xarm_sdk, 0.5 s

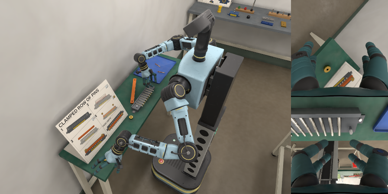R 376 -89 90, -46 -4 -89, 8 -100 0, 45, tips 19 -32 127, 19 29 126, -19 29 126, -19 -29 126. L 240 600 83, 23 50 -84, 50 68 54, 112, tips 19 66 131, 19 -66 131, -19 -66 131, -19 66 131. Base. Camera -191 911 1134, 37 -59 -72, -85 -53 1
right.set_servo_cartesian([375.9, -89.5, 89.6, 180.0, 27.3, 4.6])
right.set_gripper_position(342)
right.move_thumb(18.6, -31.7, 127.3)
right.move_index(18.6, 29.4, 125.7)
right.move_middle(-18.6, 29.2, 125.7)
right.move_ring(-18.6, -29.1, 125.8)
left.set_servo_cartesian([240.5, 600.4, 83.1, 147.3, -5.3, 147.1])
left.set_gripper_position(850)
left.move_thumb(18.6, 66.1, 131.1)
left.move_index(18.6, -66.0, 131.1)
left.move_middle(-18.6, -66.0, 131.1)
left.move_ring(-18.6, 66.1, 131.0)
base.move(0.0, 0.0, 0.0)

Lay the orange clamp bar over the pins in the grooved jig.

right.set_servo_cartesian([375.9, -89.4, 89.6, 180.0, 27.3, 4.6])
right.set_gripper_position(850)
right.move_thumb(18.5, -65.8, 130.5)
right.move_index(18.6, 66.2, 130.7)
right.move_middle(-18.6, 66.4, 130.7)
right.move_ring(-18.6, -66.2, 130.8)
left.set_servo_cartesian([240.5, 600.3, 83.1, 147.3, -5.2, 147.1])
left.move_index(18.6, -66.2, 131.0)
left.move_middle(-18.6, -66.2, 131.0)
left.move_ring(-18.6, 66.2, 131.0)
base.move(0.0, -0.1, 0.0)
